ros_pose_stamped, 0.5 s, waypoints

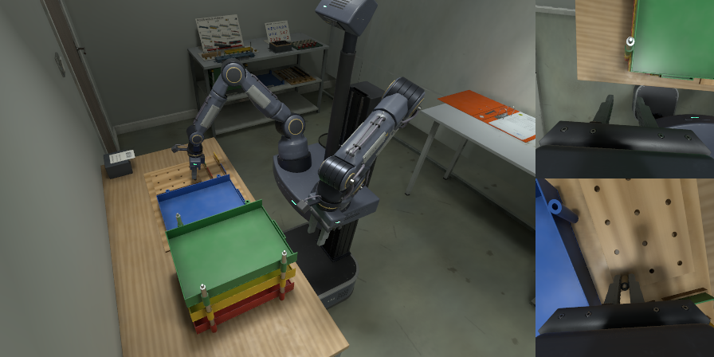R 502 -329 48, 17 -3 -98, -21 -98 0, 13. L 302 381 280, 14 0 -99, 0 -100 0, 40. Base. Camera 679 821 977, -34 -68 -65, -90 44 0
right_pose: {position: {x: 0.5023, y: -0.3286, z: 0.0475}, orientation: {x: 0.991, y: -0.103, z: 0.087, w: 0.007}}
right_gripper: {position: 0.0134}
left_pose: {position: {x: 0.3019, y: 0.3805, z: 0.2802}, orientation: {x: -0.997, y: 0.001, z: -0.072, w: 0.002}}
left_gripper: {position: 0.0398}
base: {forward: 0.0000, left: 0.0000, turn_left: 0.000}

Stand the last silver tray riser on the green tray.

right_pose: {position: {x: 0.5012, y: -0.3247, z: 0.0703}, orientation: {x: 0.991, y: -0.103, z: 0.088, w: 0.007}}
right_gripper: {position: 0.0000}
base: {forward: 0.0000, left: 0.0002, turn_left: 0.000}
